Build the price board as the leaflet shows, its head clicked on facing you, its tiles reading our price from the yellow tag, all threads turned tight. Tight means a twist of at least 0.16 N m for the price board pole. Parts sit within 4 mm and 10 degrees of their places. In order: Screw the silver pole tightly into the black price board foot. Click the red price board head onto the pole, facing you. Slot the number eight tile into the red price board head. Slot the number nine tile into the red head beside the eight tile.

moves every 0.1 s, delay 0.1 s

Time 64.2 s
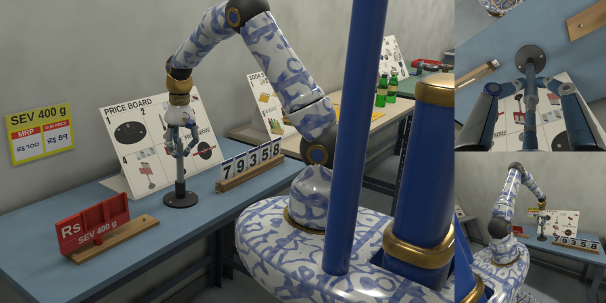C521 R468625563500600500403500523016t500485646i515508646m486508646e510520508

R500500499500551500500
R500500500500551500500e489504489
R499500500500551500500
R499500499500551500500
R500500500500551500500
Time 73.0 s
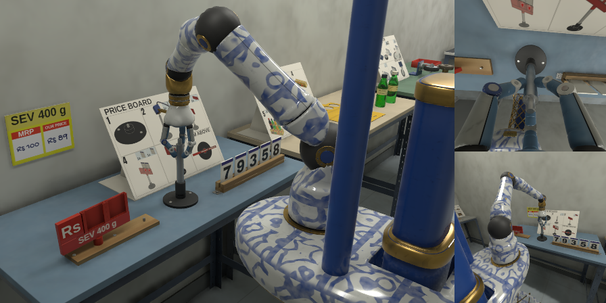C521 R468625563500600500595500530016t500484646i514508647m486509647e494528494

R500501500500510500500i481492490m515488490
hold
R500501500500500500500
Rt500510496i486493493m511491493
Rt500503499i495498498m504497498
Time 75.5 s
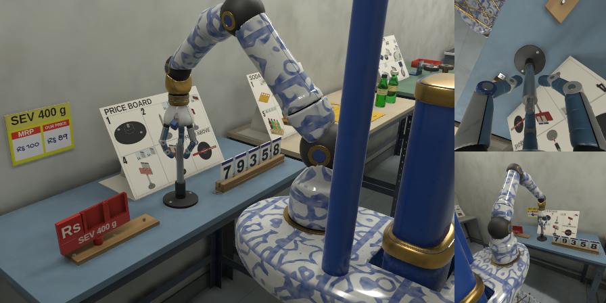C521 R467625563500600500411500545031t500476647i521512647m480512647e508521506

R501500500500449500500
R501499500500449500500
R500499500501449500500
R500500500501449501500
R500500500500449500500
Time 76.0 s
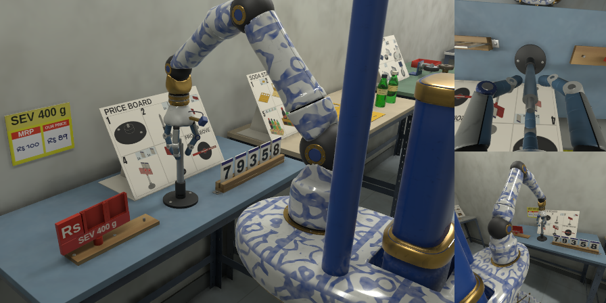C521 R467625563500600500412500452031t500476647i521512647m480512647e513520511

R500500500500449500500
R500500500500449500500e506500506
R501499500500449500500
R500499500500449500500
R500500500501449500500
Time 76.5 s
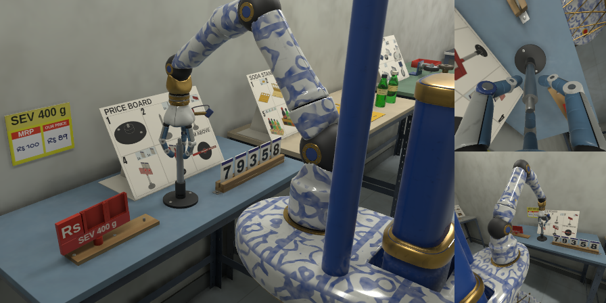C521 R467625563500600500489500401031t500476647i521512647m480512647e517519515

R500500500501452500500
R500500500500470500500
hold
hold
hold
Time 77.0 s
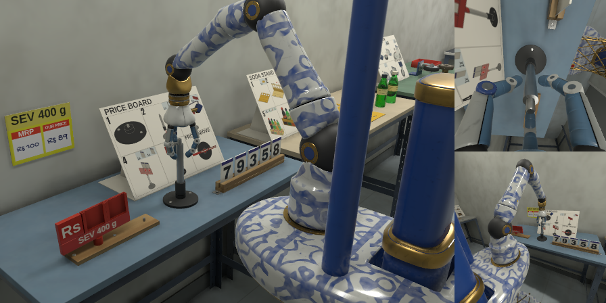C521 R467625563500600500543500410031t500476647i521512647m480512647e521520519

Rt500506500i496497500m505497500
hold
R500499501500501500500t500506500i496497500m505497500
Rt500506500i496498500m505497500
R500500500500502500500t500506500i496498500m503498500
R500500500500503500500t500501499i498499500m501499499
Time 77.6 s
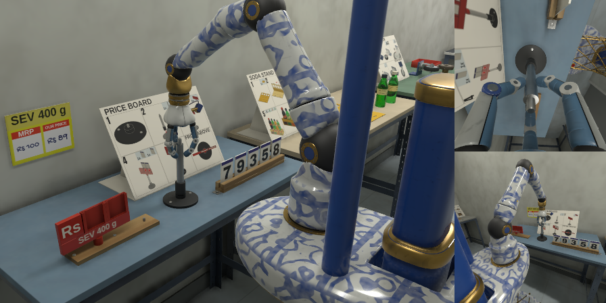C521 R467625563500600500542500409020t500483647i517509647m484509647e520520519

R500500500500506500500t500505497i493496497m508495496
R500501500500511500500t500510494i488493493m514492492
R500500500500526500500
R501500500500542500500i488495494
R501500500500550500500i487495493m512491493
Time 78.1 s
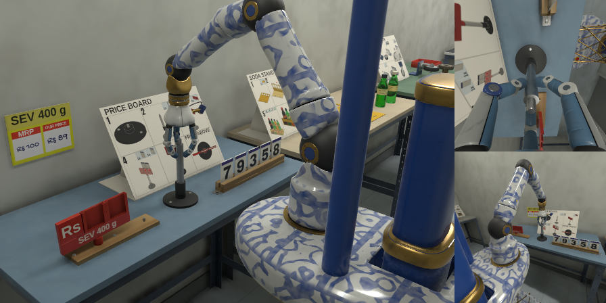C521 R467625563500600500521500402017t500485646i516508646m486509647e519520518

R501500500499551500500t500511495i485494492m514490492
R500500500499551500500t500512494i484493491m515489491
R500500500500551500500t500513494i483493491m516489490e489500489
R500500500500551500500
R500500500500551500500m516488490
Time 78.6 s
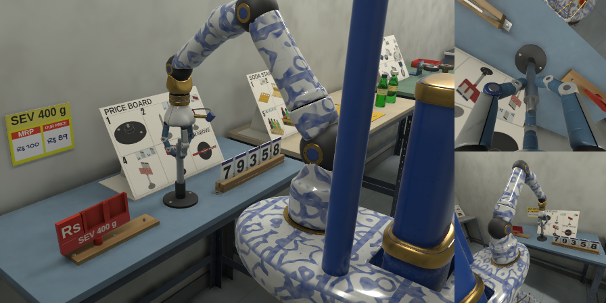C521 R468625564500600500433500426016t500485646i515508646m486509647e515519513

R500500500499551500500
R500500499499551500500
R500500500500551500500
R500500500500551500500
R500500500500551500500
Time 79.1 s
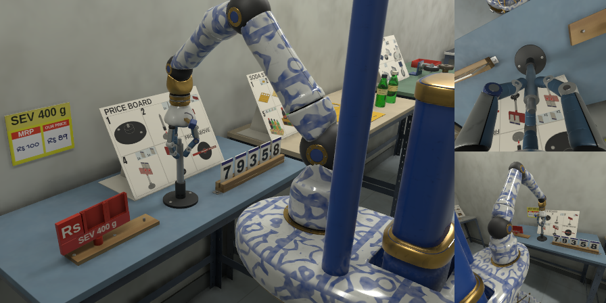C521 R468625563500600500401500513016t500485646i515508646m486508646e511520509

R500500500500551500500e489504489
R500500500500551500500
R500500500499551500500
R500500500499551500500
R499500500500551500500
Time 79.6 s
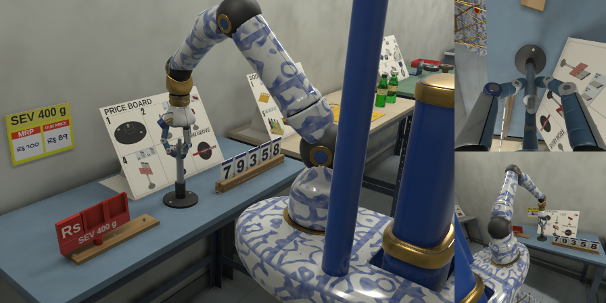C521 R468625563500600500454500589016t500485646i515508646m486508646e505522504

R499500500500551500500i482493491m515489491
R500500500500551500500e487506489
R500501500500551500500
R500501500500551500500
R500501500500551500500
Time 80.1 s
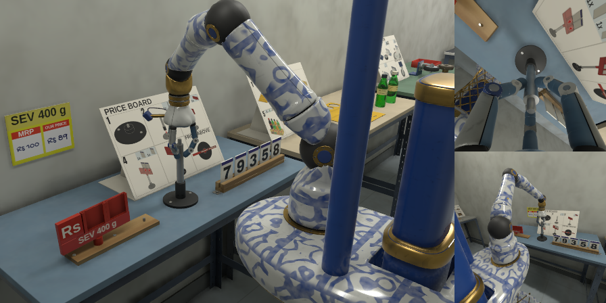C521 R468625563500600500547500588016t500485646i515508646m486508646e499525498

R500501500500551500500
R500501500500551500500
R500501501499548500500e486512490
R500501501500530499500
R500501500500510499500
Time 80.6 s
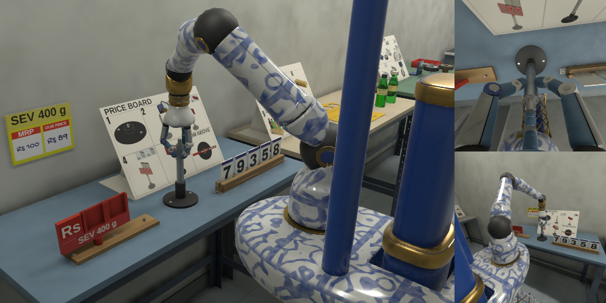C521 R467625563499600500599501514016t500485646i515508646m486508646e493529493

R501501500500501500500
hold
Rt500510495i487495493m512491493
Rt500503499i495498498m504497498
Rt500499500i501500500m499500500
R500501500500498500500t500499500i501501500m499501500
R500501500500497500500t500498500i501501500m499501500
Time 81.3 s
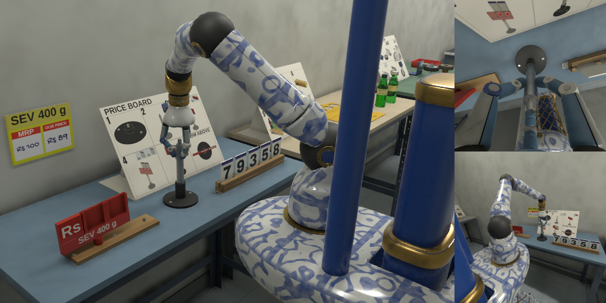C521 R467625563500600500600500504018t500484647i516508646m485508647e492530493

R500500500500495500500t500498500i502501500m498501500
R500500500500489500500t500494500i505503500m495503500
R500500500500473500500
R500500500500457500500i502502500m497502500
R501499500500450500500
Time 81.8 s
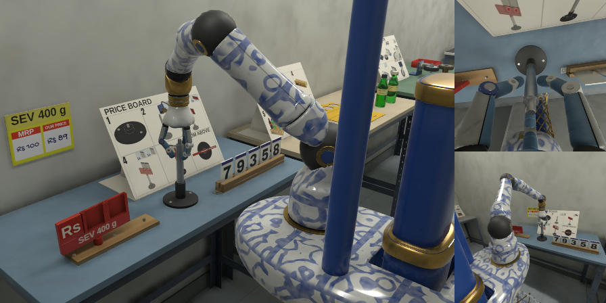C521 R467626563500600500596500526029t500478647i520511646m480511647e493529494

R500499500500449500500
R500499500500449500500
R500500500501449500500
R501499500500449501500
R500499500500449500500
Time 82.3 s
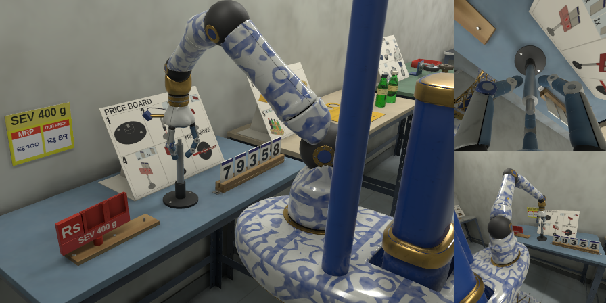C521 R467626563500600500534500594031t500477647i521512646m479512647e500524499

R500499501500449500500
R500500500500449500500e508497508
R500500500500449500500
R500500500500449500500
R500499501500449500500
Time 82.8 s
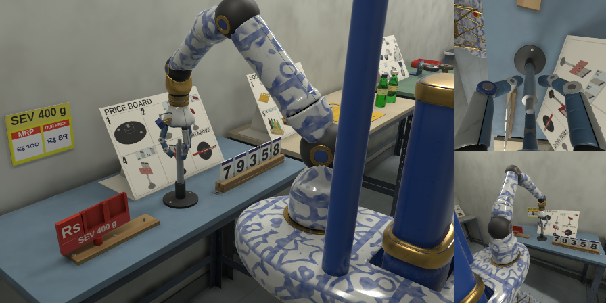C521 R467626563500600500442500581031t500477647i521512646m479512647e505522504

R500499500500449500500
R500500500500449500500
R500500500500449500500
R500499501500449500500
R500499500500449500500
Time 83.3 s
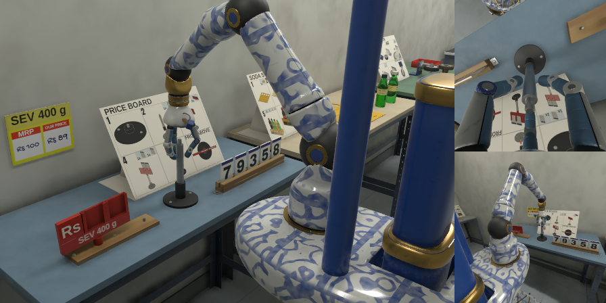C521 R467625563500600500400500499031t500477647i521512646m479512647e511520510

R501500500500449500500
R501500500501449500500e507499506
R500500500501449501500
R500500499500449500500
R500500500500449500500
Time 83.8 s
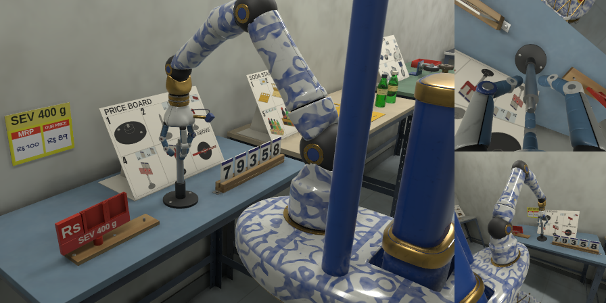C521 R467625563500600500444500417031t500477647i521512646m479512647e516519514

R500500500500449500500
R500499500500449500500
R500499500500453500500
R500500500500471500500
R501500500500490500500
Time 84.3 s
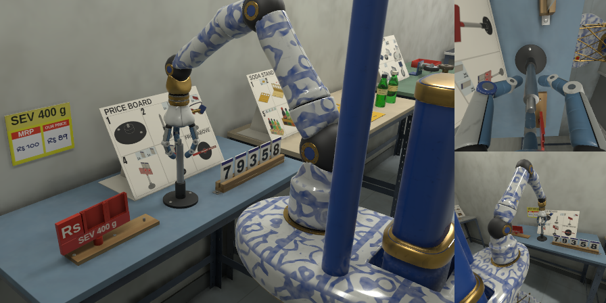C521 R467625563500600500535500406031t500477647i521512646m479512647e520520519

hold
hold
Rt500503500i498499500m503498500
R500500499t500505500i496498500m505497500
Rt500505500i496498500
R500500500500501500500t500505500i496497500m505497500
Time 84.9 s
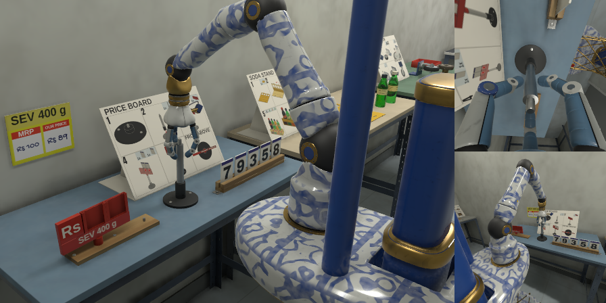C521 R467625563500600500543500410027t500480647i519511646m481511647e521520519

R500499500500502500500t500505500i496497500m505497500
R500499500500503500500t500500499i496497500m505497499
R501500500500506500500t500502499i499499500m503498499
R501500500500511500500t500510495i490495494m511494493
R500500500500527500500t500517492i482490489m520489488e493499492
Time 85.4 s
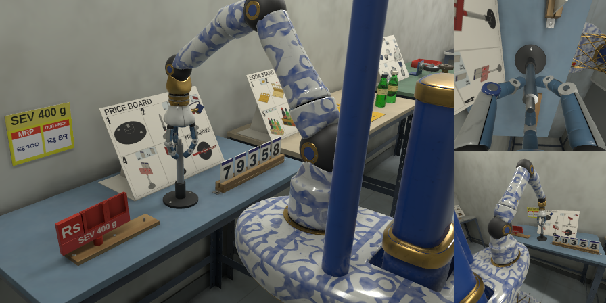C521 R467625563500600500538500407019t500482647i516509647m485509648e521520519

R500500500500544500500t500521489i476488484m524485483
R501500500500551500500i477488485
R501500500500553500500
R501499500500553500500
R501499500499553500500
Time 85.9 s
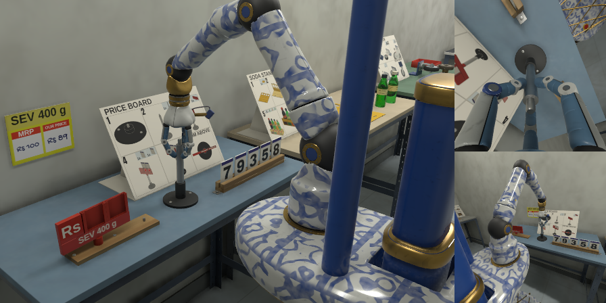C521 R467626563500600500463500407016t500485646i515508646m487509647e517519515

R501500500499553500500
R501500500500553500500
R501500499500553500500
R501500499499552500500m522483484e489502489
R501500499499552500500
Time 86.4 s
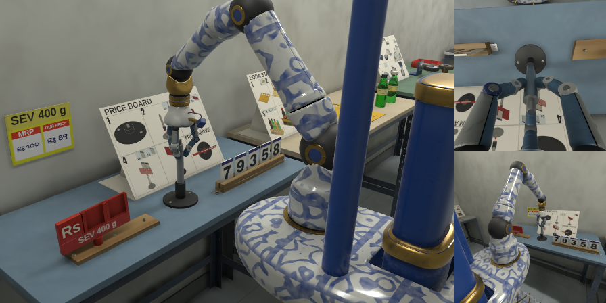C521 R468626563500600500402500481016t500485646i515508646m487509647e512520510

R500500499499553500500
R501500499500553500500
R500500499500553500500
R500500499499553500500
R500500500499552500500
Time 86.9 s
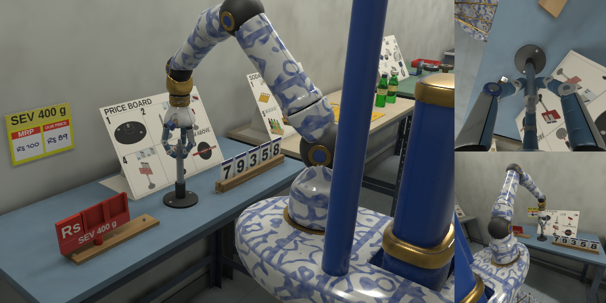C521 R468626563500600500430500572015t500485646i514508646m487509647e507521505

R500500500500552500500
R500500499500553500500i476489485e487506488
R500500500500553500500
R499500500500553500500
R500500500500553500500
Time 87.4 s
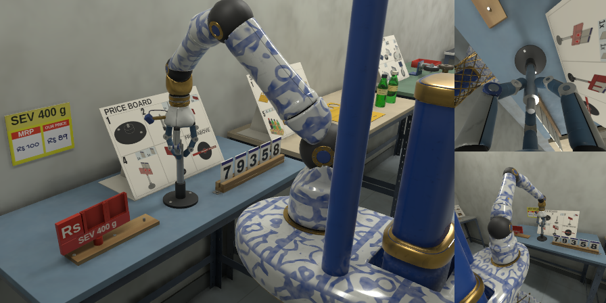C521 R468626563500600500522500598015t500485646i514508646m487508647e501524500

R500500500500550500500
R500500500500539500500
R500501500500528500500
R500501500500523500500
R500500500500522500500
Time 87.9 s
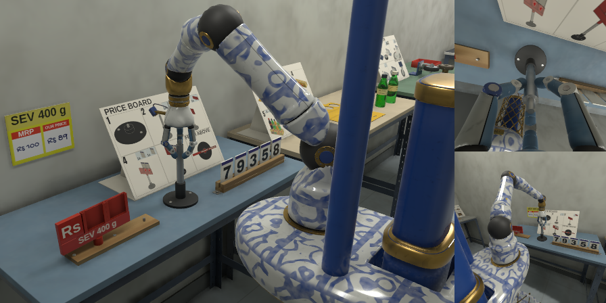C521 R468626563500600500586500552015t500485646i514508646m487508647e496527496

R500500500500522500500e492506495
R500501501500522500500t500518490m521482483
R500501500500521500500
R500501500500521500500
R500501501500522500500
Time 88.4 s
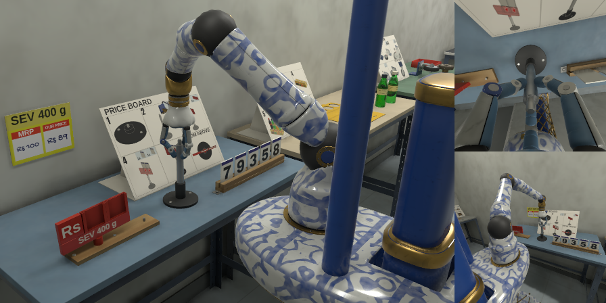C521 R468625563500600500599500513015t500485646i515507646m488509646e493530493

R499500501500522500500i474493484m518480484
R500500501500522500500
R500501501500522500500i473495485m517478485
R500500501500517500500
R500500501500511500500i472496485m516476485
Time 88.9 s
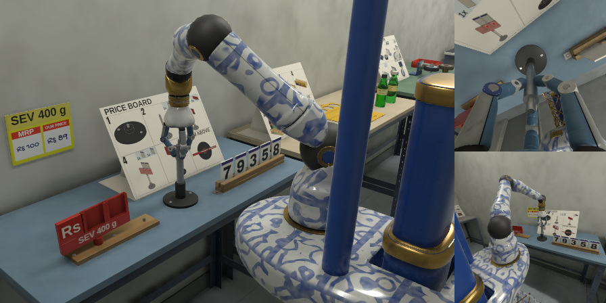C521 R467626563500600500596500472016t500485646i516505646m490511646e490532491

R500500501500508500500
R500500500500498500500t501519490i472497485m515474484
hold
R500500500500498500500t501518490i472498485m515473483
hold
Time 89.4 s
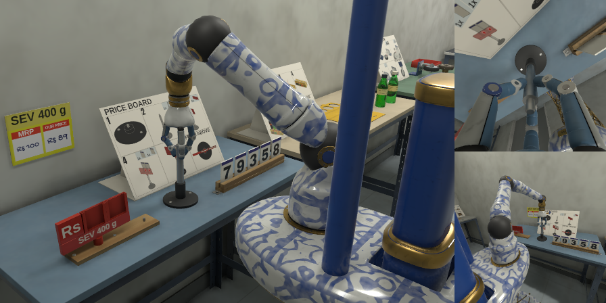C521 R468626564500600500594500467015t500485646i515505645m489511646e490532491

hold
Rt501512494i484495492m513484490
Rt500502499i497500499m502497499
Rt500499500i500501500m499500500
Rt500499500i501502500m498500500
Rt500498500i501502500m498500500
Rt500498500i501502500m498500500
Rt500492500i506505500m492502500
Ri506506500
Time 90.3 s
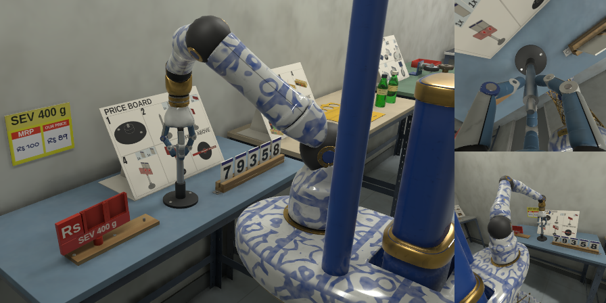C521 R467626563500600500594500466023t500481647i518507646m486513647e490532491

Ri504505501m493501500
Ri501503501m497499500
Rm498499500
hold
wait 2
R500496500
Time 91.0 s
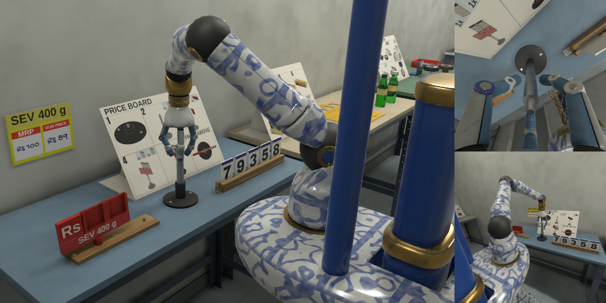C521 R467626563500600500594500466036t500474647i523513647m478513647e490532491

R500487500
R501476500500499500500
R501466500501497501500
R500460499502492503500
R499457497504484506500
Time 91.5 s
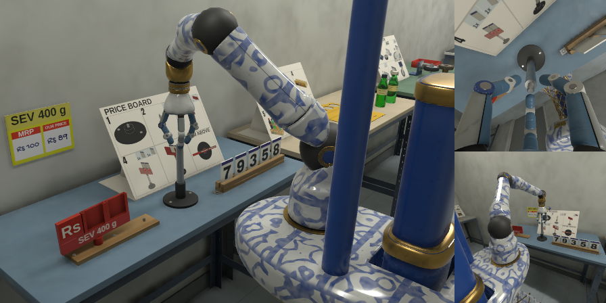C521 R467614563498600501595502470036t500474647i523513647m477513647e493528490

R495462490507476508500
R486477477509470509500
R478492467510466508500
R475501464511464507500
R476505465511464506500e524487488
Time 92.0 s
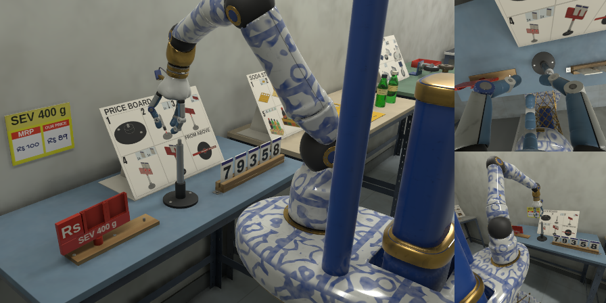C521 R460601553481597511596517523036t500474647i523513647m477513647e510514481

R478506467511464505500e519490492
R478506468511464504500
R478506468510463502500
R478505469509463501500
R478505470508463501500
